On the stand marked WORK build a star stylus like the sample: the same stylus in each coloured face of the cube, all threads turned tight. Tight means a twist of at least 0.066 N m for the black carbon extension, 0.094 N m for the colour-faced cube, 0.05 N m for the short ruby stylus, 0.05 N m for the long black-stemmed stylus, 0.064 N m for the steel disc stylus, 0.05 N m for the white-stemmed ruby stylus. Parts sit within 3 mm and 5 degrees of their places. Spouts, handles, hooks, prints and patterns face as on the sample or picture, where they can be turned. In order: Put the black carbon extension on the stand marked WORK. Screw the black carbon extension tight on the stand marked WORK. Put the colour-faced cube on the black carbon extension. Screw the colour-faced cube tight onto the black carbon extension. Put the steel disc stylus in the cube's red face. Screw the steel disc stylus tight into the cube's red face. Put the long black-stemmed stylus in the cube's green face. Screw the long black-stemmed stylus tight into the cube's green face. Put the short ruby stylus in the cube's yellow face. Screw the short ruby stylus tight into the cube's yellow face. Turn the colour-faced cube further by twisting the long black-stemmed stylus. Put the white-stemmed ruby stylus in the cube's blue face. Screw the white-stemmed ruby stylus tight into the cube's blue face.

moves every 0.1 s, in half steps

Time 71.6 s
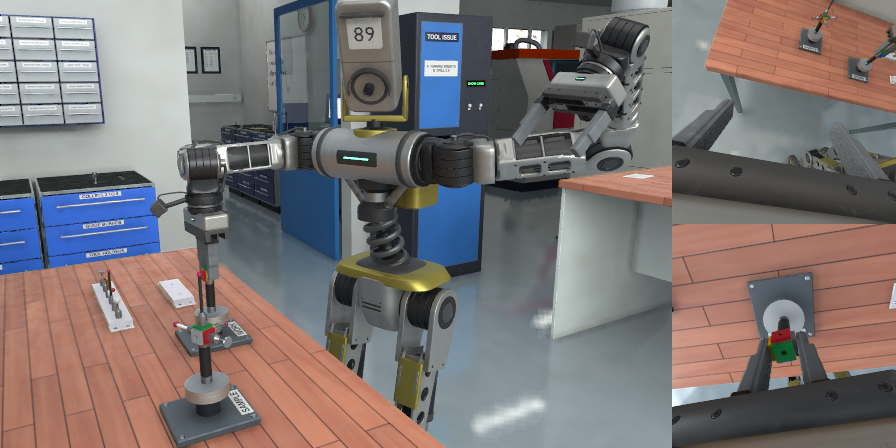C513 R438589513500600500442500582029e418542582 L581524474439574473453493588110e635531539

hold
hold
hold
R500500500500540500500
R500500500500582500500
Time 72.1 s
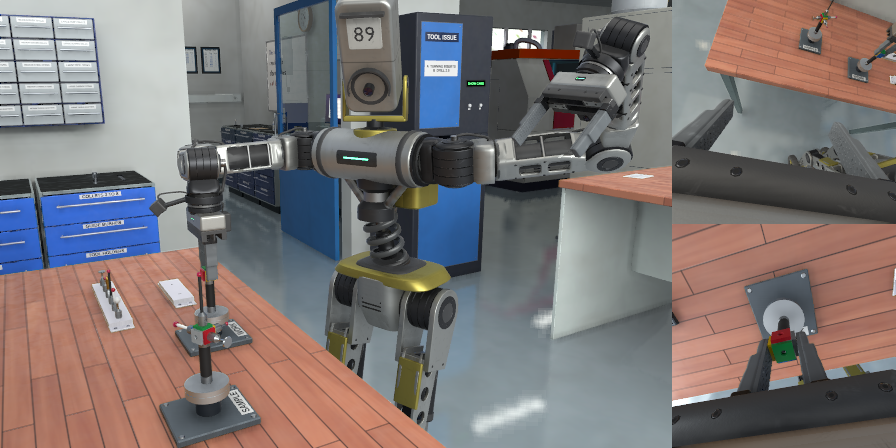C513 R438589513500600500461500592028e418542582 L581524474439574473453494588110e635531539

R500500500500594500500
R500500500500594500500
R500500500500596500500
R498500501500596500500
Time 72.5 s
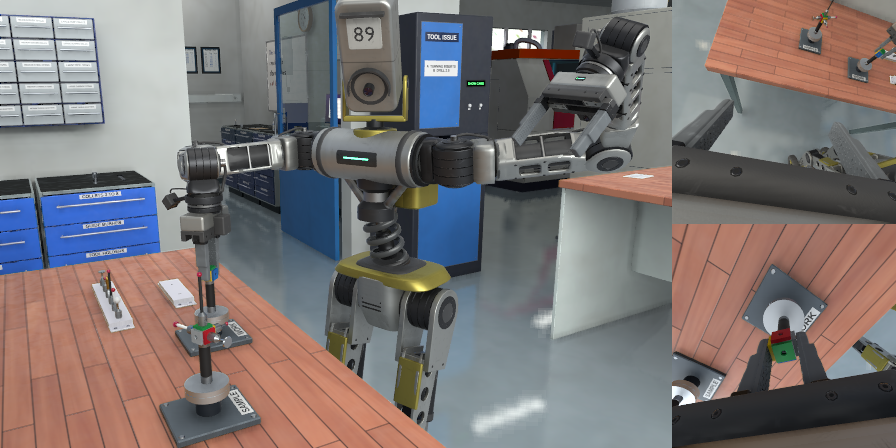C513 R438589512500600500532500595028e418543582 L581524474439574473453494588110e635531539

R498500501500596500500
R498500501501592502500
R498500501501570502500
R498500501500546500512
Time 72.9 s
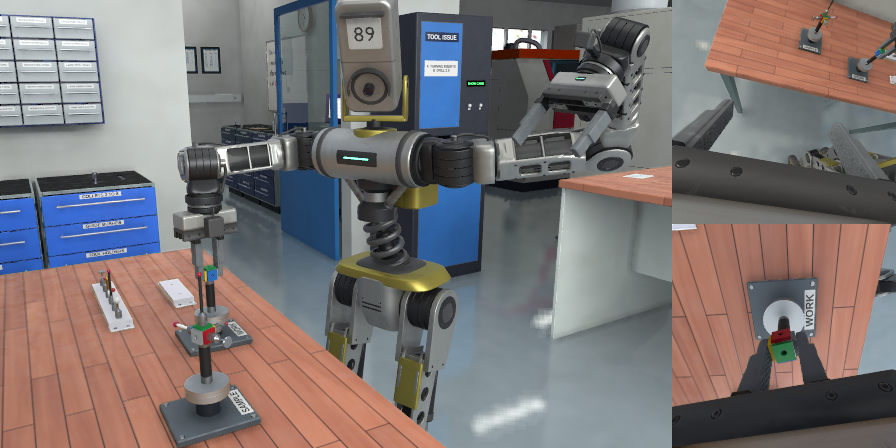C513 R438589512500600500580500560028e418543581 L581524474438574473453493588110e635531539

R498500501500524500500
hold
R502500499
hold
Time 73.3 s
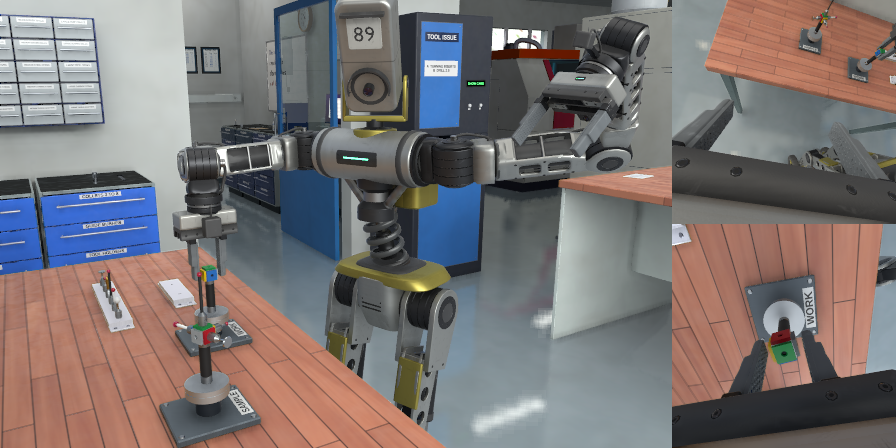C513 R437589513500600500584500555040e418543582 L581524474439574473453494588110e635531539

hold
hold
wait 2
R500484500500500500504
R498466501
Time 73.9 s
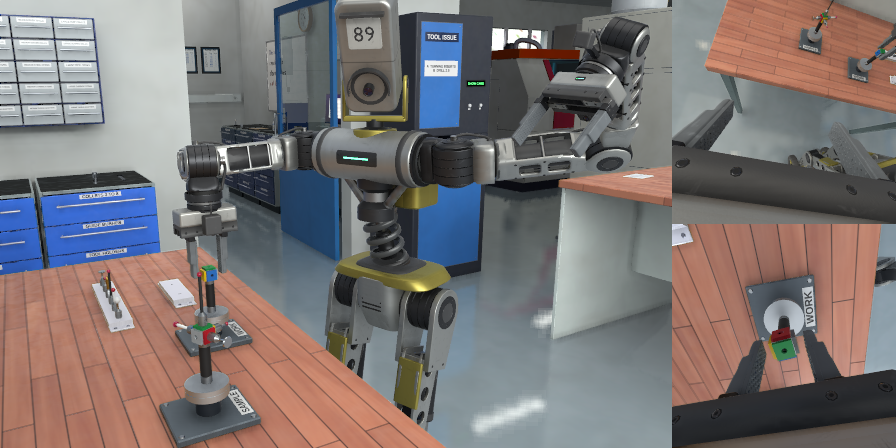C513 R437587513500600500584500555044e418543581 L581524474439574473453494588110e635531539

R493458508498492501500
R482462516498480504491
R455474533493462510500
R429488552489442518500
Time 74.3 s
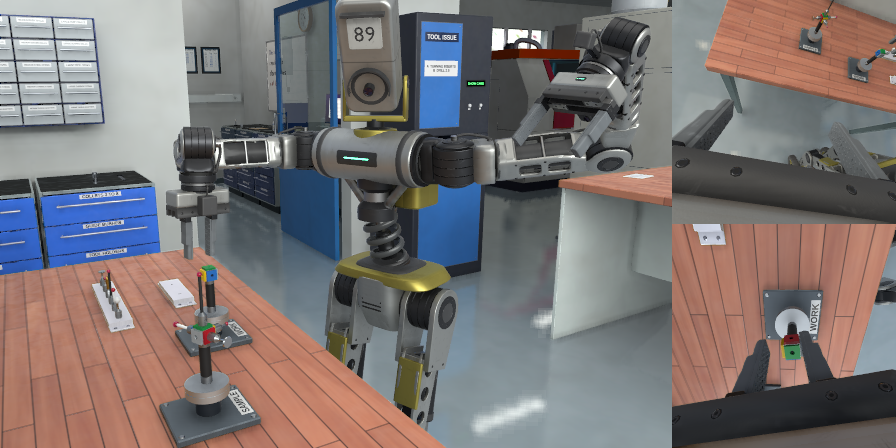C513 R430580518495600495569507572035e415539586 L581524474438574473453493588110e635531539

R410500567485426531500
R402508573484416542500
R400512574488410548500
R404514571500408550500
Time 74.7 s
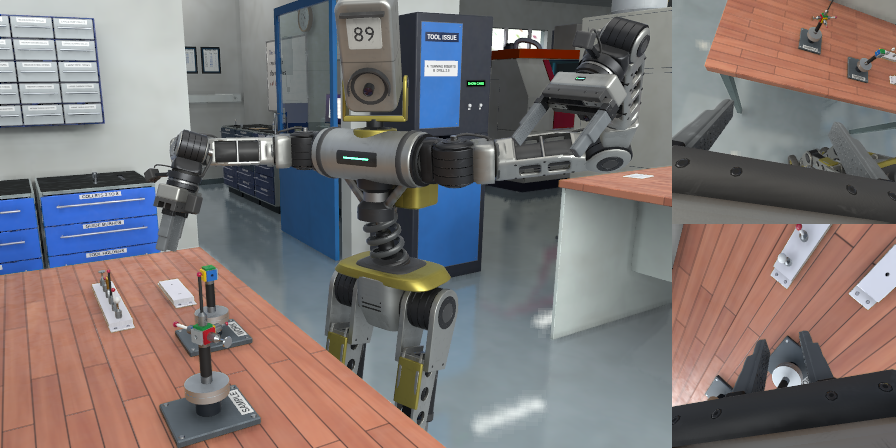C513 R409581534472593474506528596035e405540613 L581524474438574473453493588110e635531539

R409516572511410544500e492500618
R414516571521412539500e501498606
R414518571528414534500e507500590
R416522572533416531500e509500580
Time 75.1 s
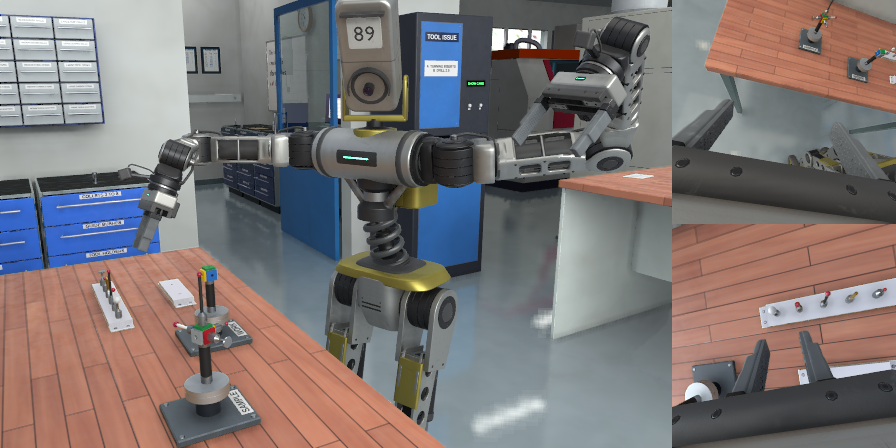C513 R389585549466588468439505579035e404540637 L581524474438574473453493588110e635531539

R422522570535418521500
R428520568540420513500
R431522568541422505500
R434526569542424496500
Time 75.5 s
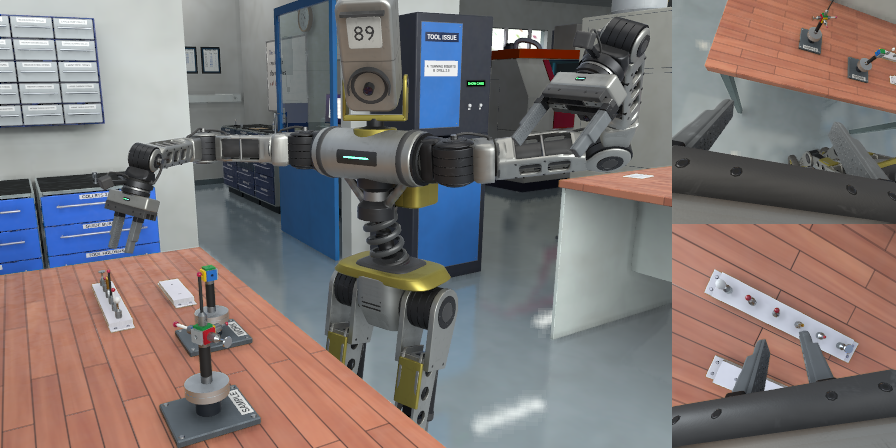C513 R373590565476594477406483529035e406540647 L581524474438574473453494588110e635531539

R434528569540426490500
R432530570538424484500
R431532571533424481500
R439540562524434485500
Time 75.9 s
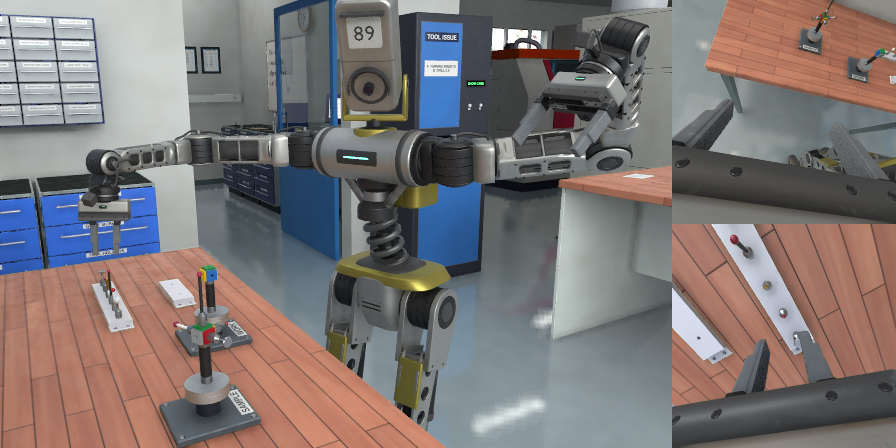C513 R358597580497600495404495471035e405541641 L581524474438574473453494588110e635531539

R453546547516448491500
R473542527508466497500
R490532510502482499500
R498518501
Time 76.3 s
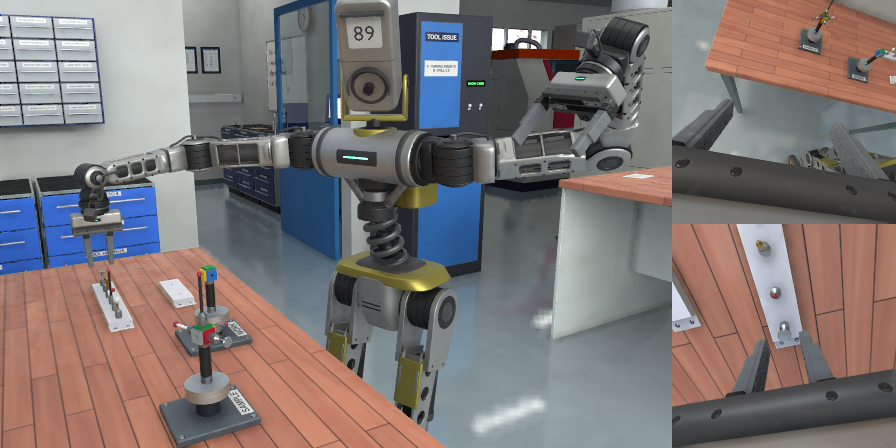C513 R353606585501600499413500451035e404544636 L581524474439574473453494588110e635531539

R500506500501498502500
hold
hold
R500510500
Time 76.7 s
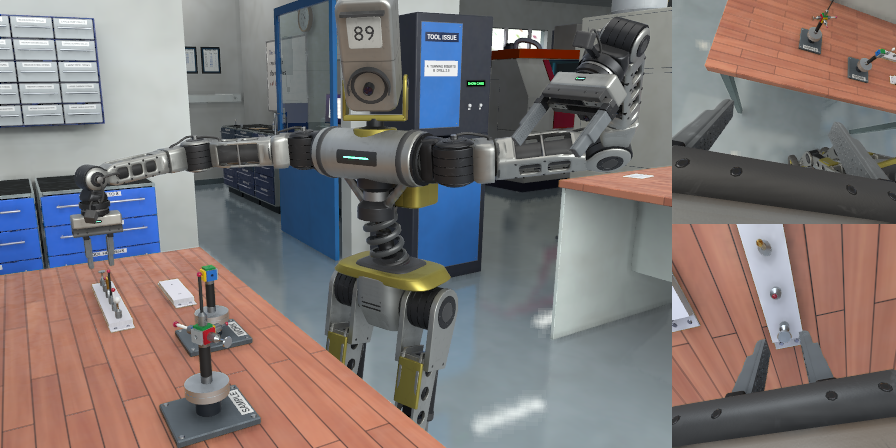C513 R353606585500600500413500450035e404544636 L581524474439574473453494588110e635531539

R499522498
R499536498
R500544500
R500540500
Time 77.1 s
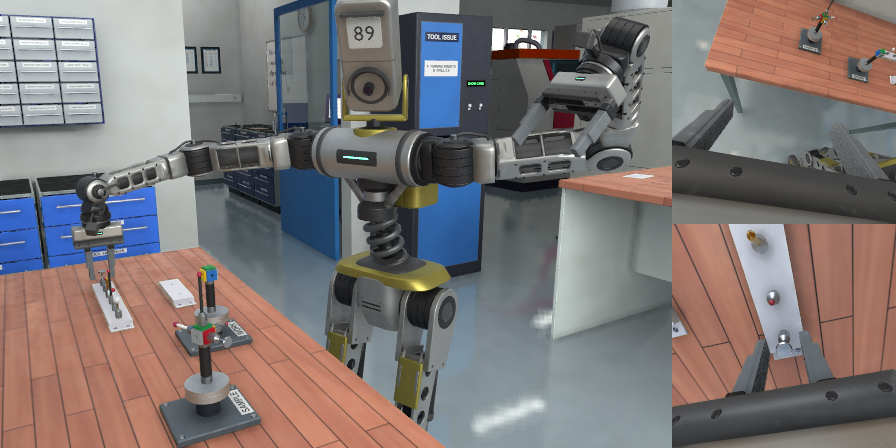C513 R353615585500600500413500450035e404547634 L581524474439574473453494588110e635531539

R499526498500500500492
R499514498
R500506500500500500478
hold
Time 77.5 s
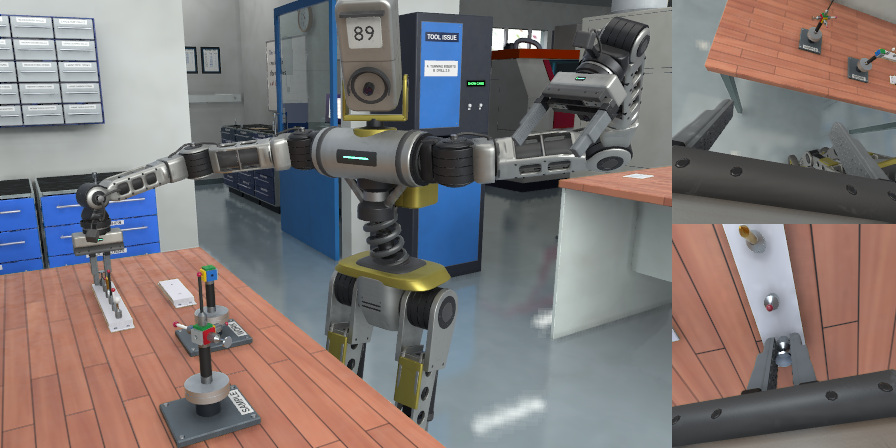C513 R353617585500600500413500450015e404548633 L581524474438574473453494588110e635531539

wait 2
R500498500
R500486500
R503472498497498500500
R518458487491494494500
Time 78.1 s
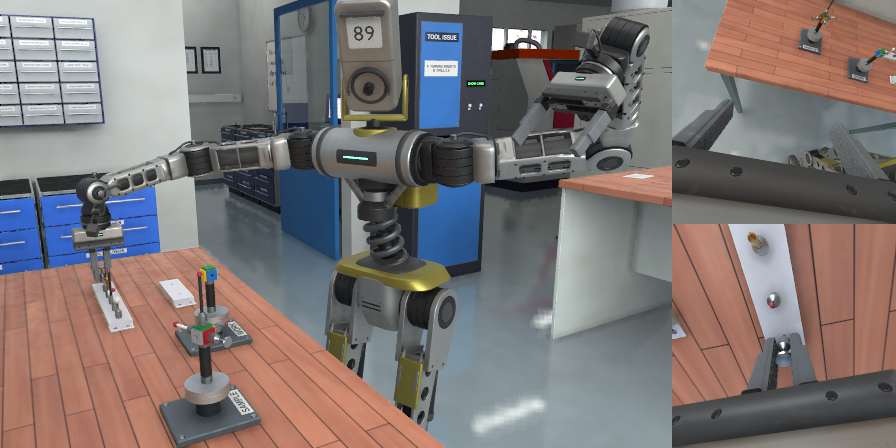C513 R354613584501600498414500449015e404547634 L581524474439574473453494588110e635531539

R536450471483490487500e501482519
R562452452473484480500e503486525
R581460435463480477500e503496528
R587468433459480475500e506504528
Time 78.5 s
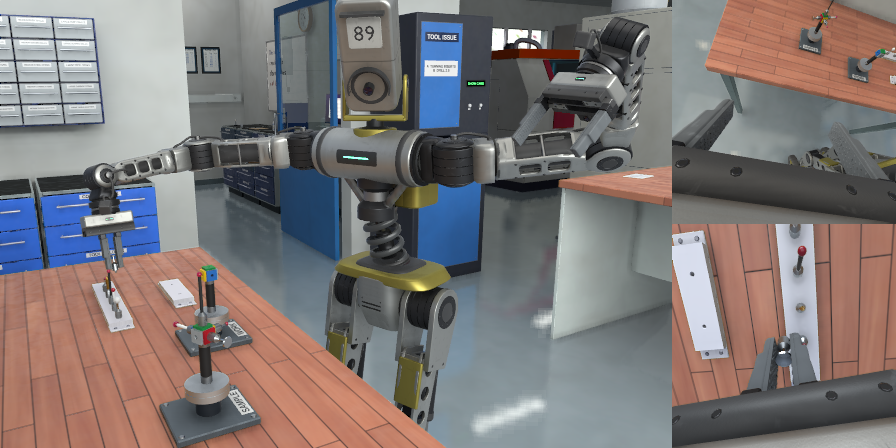C513 R368603573516596477421499439015e405544640 L581524474439574473453494588110e635531539

R584472435457480475500e505510524
R580478436455482476500e507512522
R576482438453484477500e506518518
R575480440452484478500e505520514
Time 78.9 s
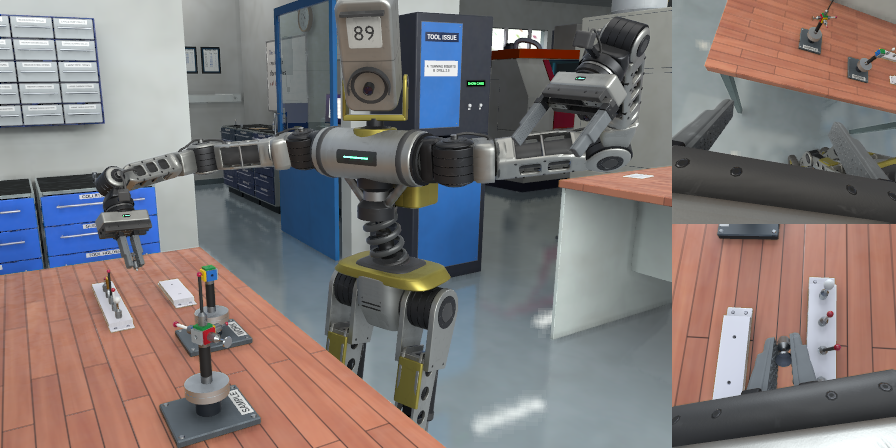C513 R386598559537579451429489430015e406547645 L581524474438574473453493588110e635531539

R572482442450484480500e506518515
R570482443451486481500e505522506
R572480442451488484500
R574480442451490484500
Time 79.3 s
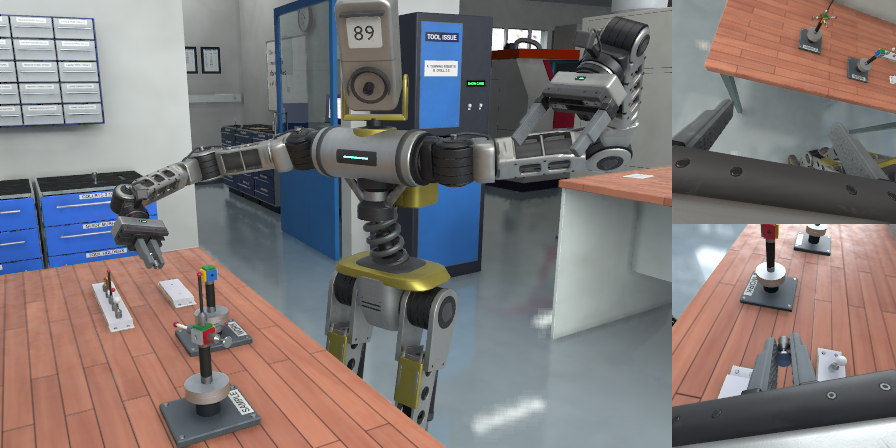C513 R402594546552550431434472430015e407552647 L581524474439574473453493588110e635531539

R574480442450492482500
R578480437449494485500
R583480434449494488500
R580480431453496490500
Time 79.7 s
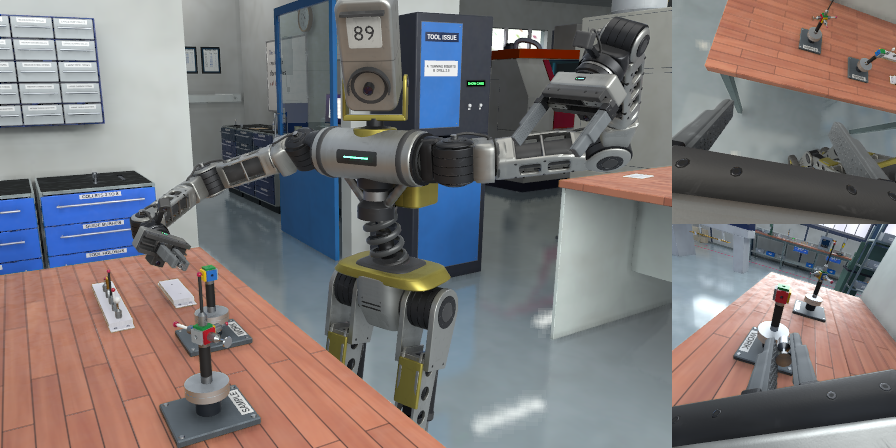C513 R420589532559515421433454441015e409563643 L581524474439574473453494588110e635531539

R574484432460498493500e511556457
R554490448474498495500
R531496467487500500500
R513500483
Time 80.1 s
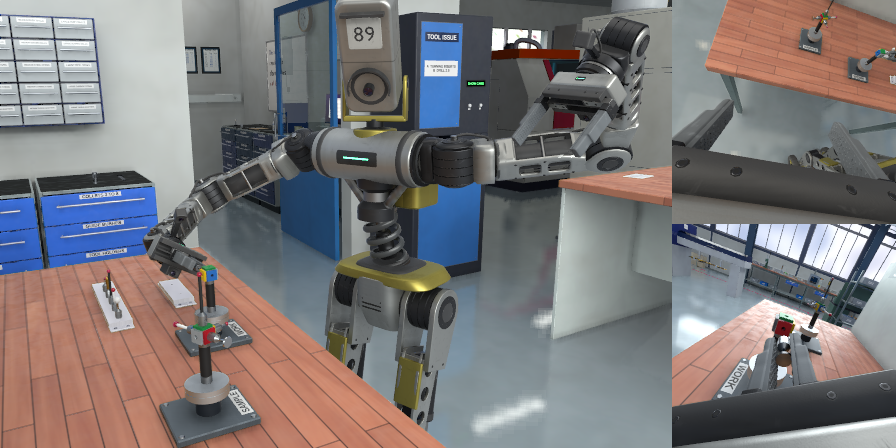C513 R430588522560500420432447449015e411572636 L581524474439574473453494588110e635531539

hold
R500500500
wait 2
R504500495497500502500
R509500488495500506500
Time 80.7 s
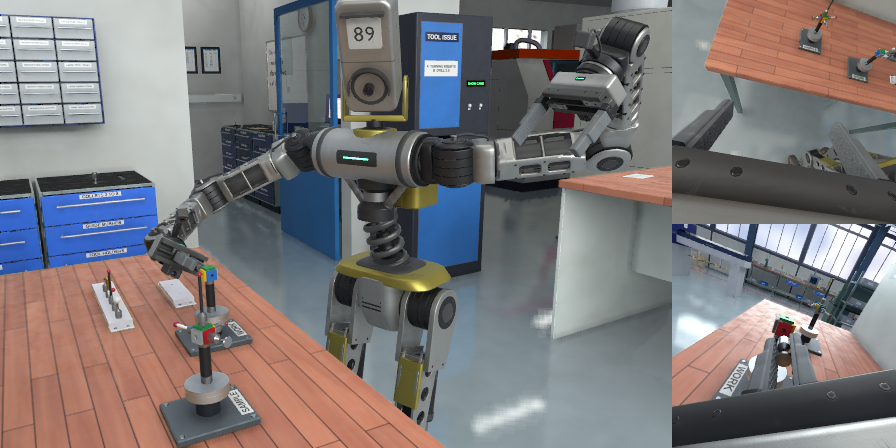C513 R430587522560500420433445450015e411573635 L581524474439574473453494588110e635531539

R513500483493502510500
R514498482491502512500
R512500486496500508500
R507500490498500504500
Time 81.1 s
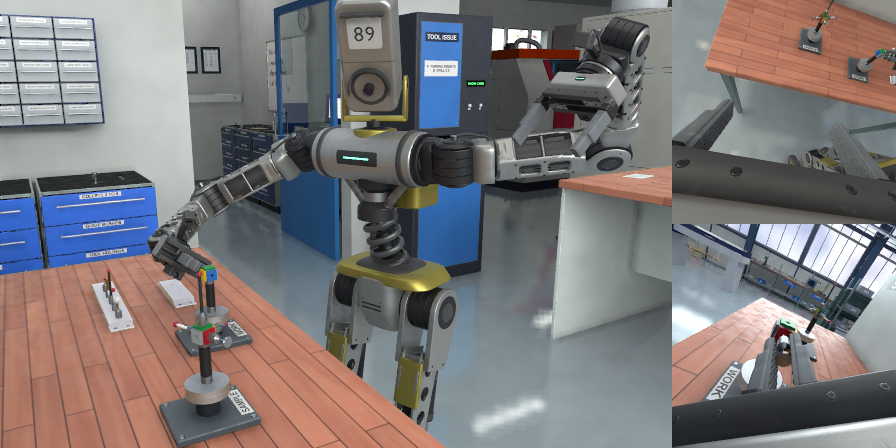C513 R433587518559500420437438453015e412574632 L581524474439574473453494588110e635531539

R506500491
R506500491505500494500
R504500495530500460500
R502500499556500424500
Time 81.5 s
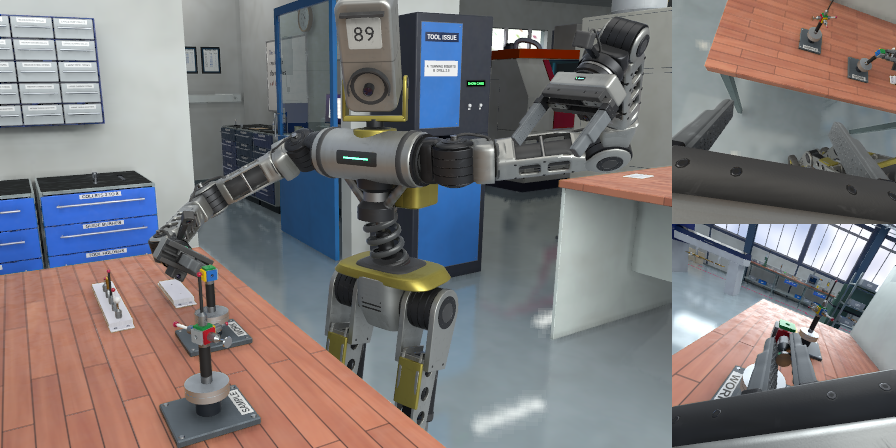C513 R434588517560500420430451448015e412574631 L581524474439574473453494588110e635531539

R502500499567500408500e485470494
R502500499568500407500
R500500497569500409500
R500500497568500407500
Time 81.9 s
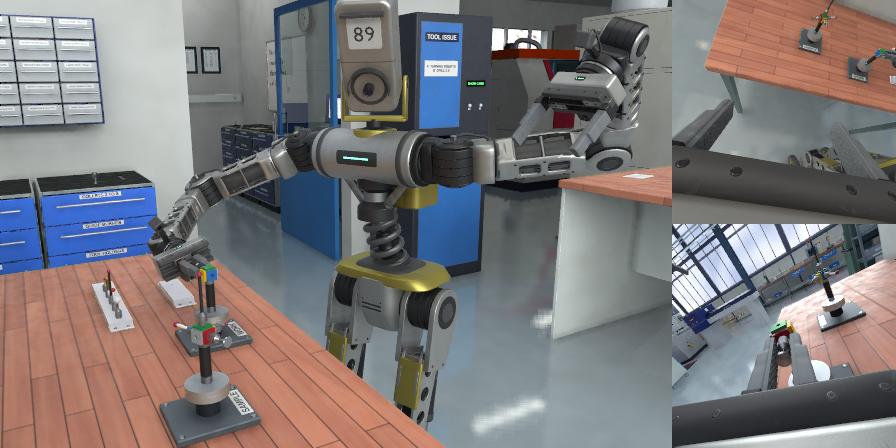C513 R434588517560501420425536444015e409567630 L581524474439574473453494588110e635531539

R500500497568500407500
R500500497570500406500e490470490
R500500497570500406500
R500500497568500407500
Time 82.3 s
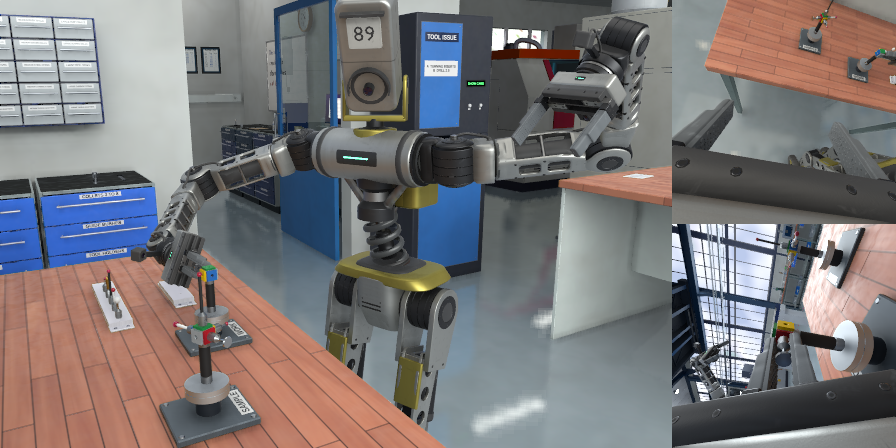C513 R434588517560500420475595481015e407562628 L581524474439574473453494588110e635531539

R502500499569500409500
R502500499568500407500e492472486
R502500499568500407500
R502500499570500406500
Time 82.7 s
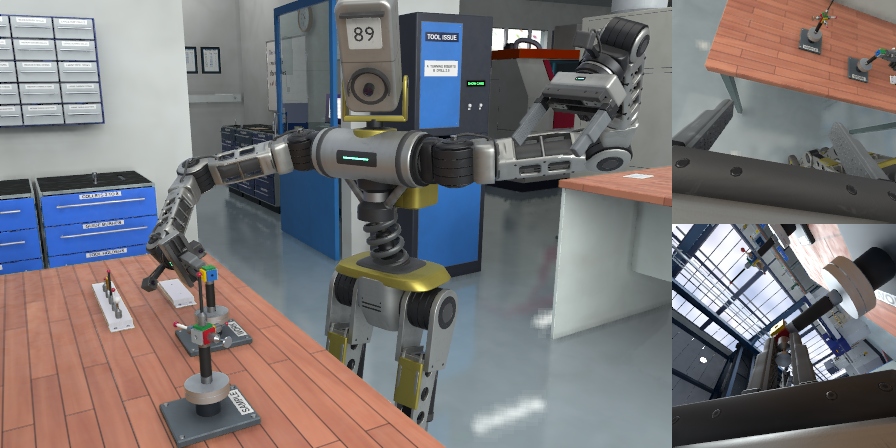C513 R434588517561500420542585532015e405556625 L581524474439574473453494588110e635531539

R502502499570500406500
R502502499568500407500
R500502500568500407500e496476485
R500500500568500407500
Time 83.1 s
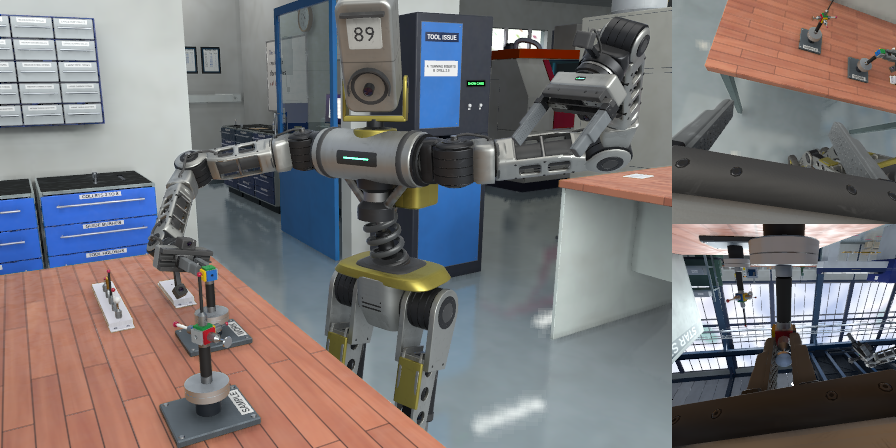C513 R434587517560500420579512560015e404551623 L581524474439574473453494588110e635531539

R500500500568500407500
R500500500568500407500e499476481
R500500500568500407500
R500500500570500406500e500486493
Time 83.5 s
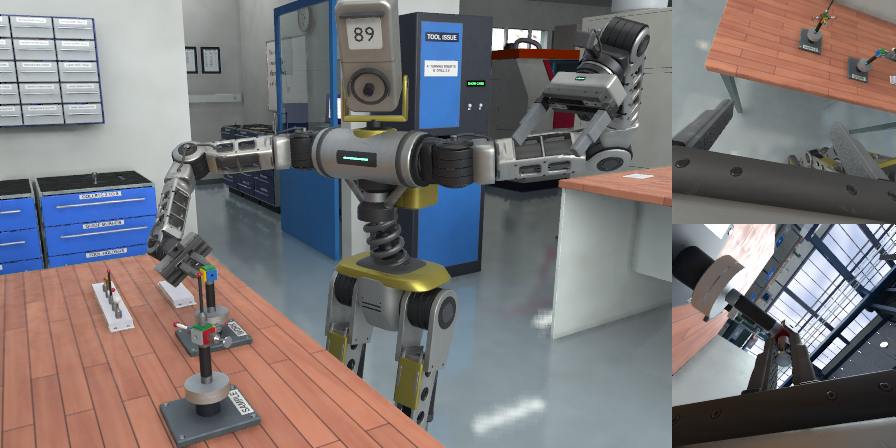C513 R434587517560499420558431544015e404546619 L581524474439574473453493588110e635531539

R500500500570500406500
R500500500568500407500e500496497
R500500500568500407500e500504500
R500500500563500414500
